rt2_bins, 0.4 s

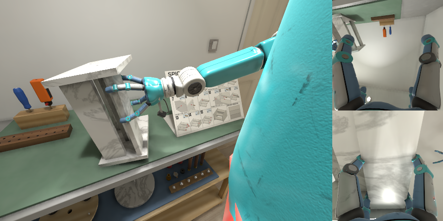R 432 -273 247, 71 68 -19, -39 61 69, 114, tips 0 -63 124, 65 0 125, 0 64 124, -63 0 125. L 401 351 232, 74 -67 -2, 49 57 -66, 126, tips 0 86 115, 86 0 115, 0 -86 115, -86 0 115. Base. Head -55 30. Camera 129 -74 401, 50 -71 -50, -82 -58 0

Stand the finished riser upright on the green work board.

0 151 140 140 91 168 123 56 128 128 128 128 128 128 128 128 127 127 127 128 128 128 128 128 128 128 0 128 128 128 128 128 128 128 128 128 128 128 128 128 128 128 128 128
